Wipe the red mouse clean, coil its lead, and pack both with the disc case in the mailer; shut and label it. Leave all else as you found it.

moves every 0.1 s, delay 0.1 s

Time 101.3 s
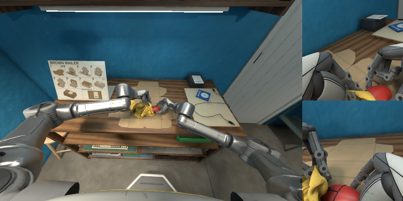C548 R510647364429570503503500600028t513519633i516580636m507547574r489545566e612619278 L493636366538592489459506409000t518452633i527443637m505449636r489454629e384591309 E503547

L443478505t505465480e461457481
L443478505500500500500t504465480e464453480
L443478505t504465480
L443478505t505465479
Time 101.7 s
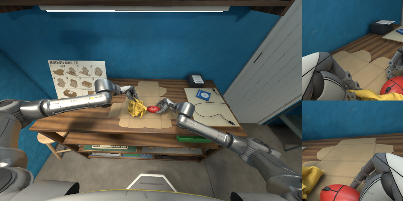C548 R510646364429570502503500600028t513519633i516580636m507547574r489545566e612618278 L470627369540591490459508409000t518451633i527443637m505449636r489454629e366575300 E503547

L443478505t504465480
L456483504t504468483i491526488m500511494r500499500
L479491502t504465480i491528486m500512493r500500499
L496498500t505465479
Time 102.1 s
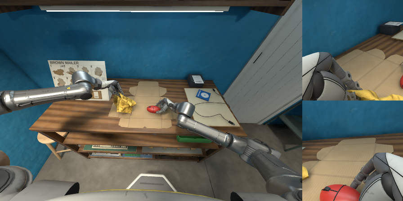C548 R511646364429571503503500600028t513519633i516580636m507547574r489545566e612618278 L447618371540591490459508409000t518452633i528443637m506449636r489454629e357557290 E503547

Lt504467482i491526487m498512493r500500501
Lt503475487i493522490m499510494r500498502
Lt502483493i494518493m499507496r500497502
Lt501485494i495517494
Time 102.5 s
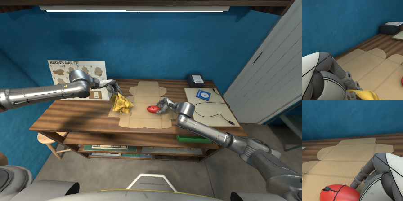C548 R510646364429571502503500600028t513519633i516580636m507547574r489545566e612618278 L446618371540591489459507409000t518452633i527443637m507448636r489453629e356556290 E503547

Lt501484494
Lt501484493
Lt501484493
Lt501484493
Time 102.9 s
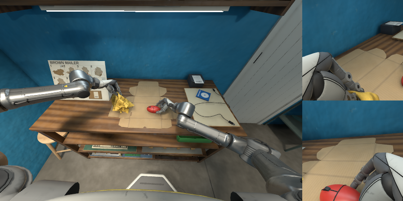C548 R510646364429571503503500600028t513519633i516580636m507547574r489545566e612618278 L446618371540591489459507409000t518453634i530445636m506448636r489451630e356556290 E503547

Lt501483493
Lt502483494
Lt502483494
Rt503510499i500492498 Lt502483493
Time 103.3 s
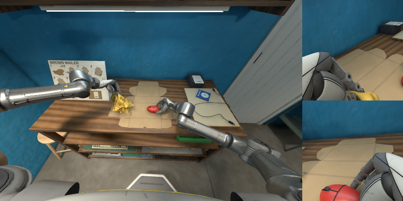C548 R510646364429571503503500600028t513519633i516580636m507547574r489545566e612618278 L446618371540591489459507409000t518453634i530445636m506448636r489451630e356556290 E503547

Rt501504500i500496500 Lt501484493
Rt500499500i500501500 Lt501484493
Lt501484493
Lt502483493
Rt500501500i501500500 Lt502483493
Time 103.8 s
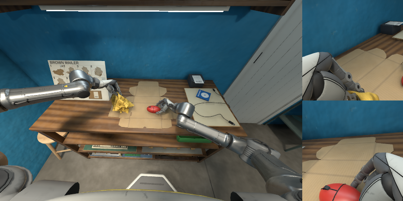C548 R510647364429571502504500600032t513516633i516583636m507547574r489545566e612619278 L446618371540591489459507409000t518453634i530445636m506448636r489451630e356556289 E503547

Rt500499500i500501500 Lt502483493
Rt499495500i500506500m500500501r500500501 Lt502483493
Rt499490500i500511499m500500504r500499503 Lt502483493
Rt498489500i500512499m500500505r500499504 Lt502483493
Rt499491500i500509499r500499504 Lt502483493
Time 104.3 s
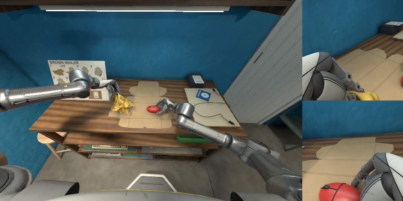C548 R510647363429571503504500600039t512512634i516589636m507547575r489544567e612619278 L446618371540591489459507409000t518453634i530445636m506448636r489451630e356556289 E503547

Rt500496500i500504500m500500502 Lt502483493
Rt500500501m500500501 Lt502483493
Rt500502500r500500501 Lt502483493
Rm500500501 Lt502483493
Lt502483493
Lt502483493
Lt502483493
Lt502483493
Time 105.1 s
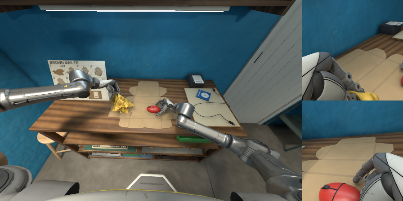C548 R510647363429571503504500600050t511506634i516597635m507547580r489543571e612619278 L446618371540591489459507409000t518453634i530445636m506448636r489451630e356556289 E503547

Lt502483493
Lt502483493
Lt502483493
R500498499 Lt502483493
R500485499500500494500e502487515 Lt502483493
R499470498500499486500e504473531 Lt502483493
R497468499503490483500 Lt502483493
R495476500506478484500 Lt502483493
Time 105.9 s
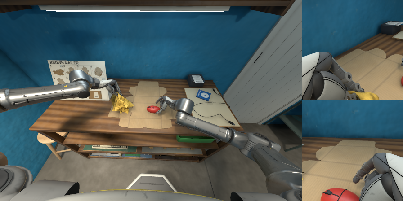C548 R510640363439579502502499600050t511506634i516597635m507547580r489543571e612614283 L446618371540591489459507409000t518453634i530445636m506448636r489451630e356556289 E503547

R494484501509468485500 Lt502483493
R494488501510463486500 Lt502483493
R493490501510461487500 Lt502483493
R493490501510460487500 L500499499t502483493
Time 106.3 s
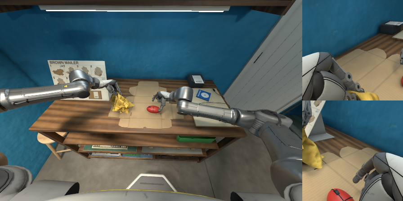C548 R508635363460591489455491589050t511506634i516597635m507547580r489543571e616593299 L446618371540591489459507409000t518453634i530445636m506448636r489451630e356556289 E503547

R493490500510460487500 Lt502483493
R493490500509460487500 Lt502483493
R493490500509460488500 Lt502483493
R493491499509460489500 Lt502483493
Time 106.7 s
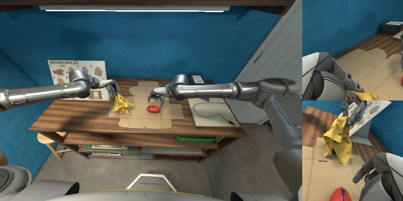C548 R506632363486598487412494548050t511506634i516597635m507547580r489543571e611564314 L446618371540591489459507409000t518453634i530445636m506448636r489451630e356556289 E503547

R495494498508459493500 Lt502483493
R498496498505458498500 Lt502483493
R499498498502457500500 Lt502483493
R499498498501457501500 Lt502483493
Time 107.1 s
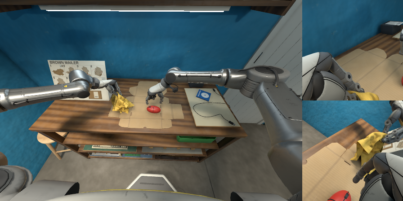C548 R505630364500600494401499489050t511506634i516597635m507547580r489543571e599557322 L446618371540591489459507409000t518453634i530445636m506448636r489451630e356556289 E503547

R499498498501457501500 Lt502483493
R499499497501457501500e456509513 Lt502483493
R499499497502457501500 Lt502483493
R500499498502457501500 Lt502483493
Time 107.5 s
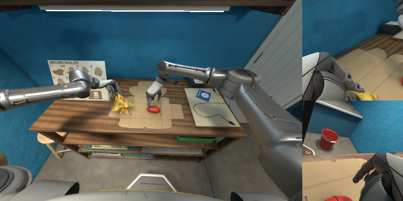C548 R504630363501600497426498433050t511506634i516597635m507547580r489543571e585563327 L446618371540591489459507409000t518453634i530445636m506448636r489451630e356556289 E503547

R500500498502457501500e452499510 Lt502483493
R500499498502458500500 Lt502483493
R500499498501471500500 Lt502483493
R500499498500488499500 Lt502483493
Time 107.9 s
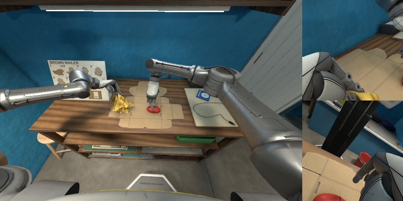C548 R504630363499600500477500403050t511506634i516597635m507547580r489543571e569563330 L446618371540591489459507409000t518453634i530445636m506448636r489451630e357556289 E503547

R502499499500497499500 Lt502483493
Lt502483493
Lt502483493
Lt502483493
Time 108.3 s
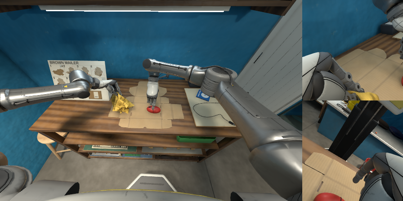C548 R504630363500600500483500402050t511506634i516597635m507547580r489543571e566563330 L446618371540591489459507409000t518453634i530445636m506448636r489451630e356556289 E503547

Lt502483493
Lt502483493
Lt502483493
R501502498 Lt502483493
R499513499500499500500 Lt502483493
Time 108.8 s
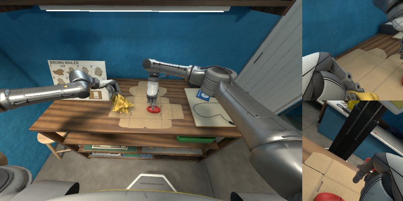C548 R504631363500600500483500402050t511506634i516597635m507547580r489543571e566563331 L446618371540591489459507409000t518453634i530445636m506448636r489451630e357556289 E503547

R498524500500498500500 Lt502483493
R498528500 Lt502483493
R499526499501499500500 Lt502483493
R500522498e490511498 Lt502483493
